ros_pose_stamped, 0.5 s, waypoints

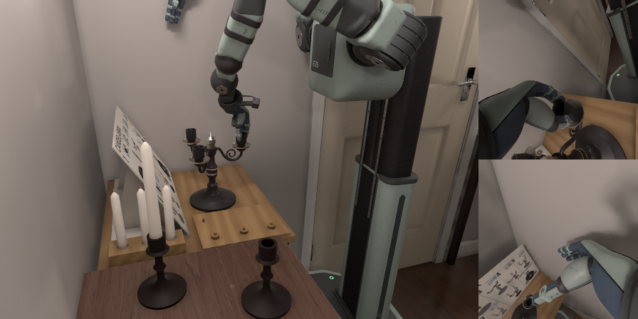R 517 -205 539, 32 33 -89, 20 -94 -28, 81, tips 13 -10 103, 18 89 104, 3 90 105, -11 90 102. L 342 -49 202, 0 0 -100, 48 88 0, 25, tips 14 -21 104, 20 -58 105, 5 -59 105, -9 -35 48. Base. Camera 515 883 515, -16 -91 -38, -98 18 -1
right_pose: {position: {x: 0.5172, y: -0.2046, z: 0.5390}, orientation: {x: -0.969, y: -0.073, z: -0.176, w: 0.159}}
right_gripper: {position: 0.0806}
right_thumb: {thumb_x: 0.0125, thumb_y: -0.0104, thumb_z: 0.1033}
right_index: {index_x: 0.0178, index_y: 0.0890, index_z: 0.1043}
right_middle: {middle_x: 0.0033, middle_y: 0.0896, middle_z: 0.1053}
right_ring: {ring_x: -0.0106, ring_y: 0.0899, ring_z: 0.1022}
left_pose: {position: {x: 0.3420, y: -0.0494, z: 0.2016}, orientation: {x: 0.248, y: 0.969, z: 0.001, w: 0.001}}
left_gripper: {position: 0.0253}
left_thumb: {thumb_x: 0.0136, thumb_y: -0.0206, thumb_z: 0.1043}
left_index: {index_x: 0.0205, index_y: -0.0580, index_z: 0.1053}
left_middle: {middle_x: 0.0054, middle_y: -0.0592, middle_z: 0.1051}
left_ring: {ring_x: -0.0088, ring_y: -0.0350, ring_z: 0.0483}
base: {forward: 0.0000, left: 0.0000, turn_left: 0.000}

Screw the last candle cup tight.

right_pose: {position: {x: 0.5168, y: -0.2058, z: 0.5389}, orientation: {x: -0.969, y: -0.073, z: -0.175, w: 0.159}}
left_pose: {position: {x: 0.3422, y: -0.0498, z: 0.2019}, orientation: {x: 0.416, y: 0.909, z: 0.001, w: -0.004}}
left_gripper: {position: 0.0107}
left_thumb: {thumb_x: 0.0124, thumb_y: -0.0340, thumb_z: 0.1011}
left_index: {index_x: 0.0187, index_y: -0.0509, index_z: 0.1042}
left_middle: {middle_x: 0.0053, middle_y: -0.0529, middle_z: 0.1032}
left_ring: {ring_x: -0.0088, ring_y: -0.0356, ring_z: 0.0470}
base: {forward: 0.0001, left: -0.0001, turn_left: 0.000}
